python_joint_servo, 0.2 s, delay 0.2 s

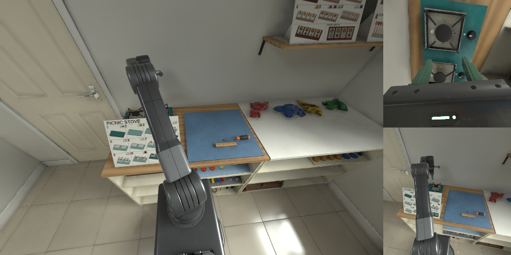R joints -20 62 30 0 88 -86, 757 189 252, 0 0 -100, -96 -28 0, 60. Torso joints 536. Base. Head -6 46. Camera -87 -7 759, 69 -8 -72, -11 -99 0
arm.servo_j([-0.354, 1.088, 0.517, 0.000, 1.530, -1.500])
arm.gripper.move(0.060)
torso.move(0.536)
base.move(0.000, 0.000, 0.000)
head.move(-0.108, 0.802)

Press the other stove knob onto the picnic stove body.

finish()
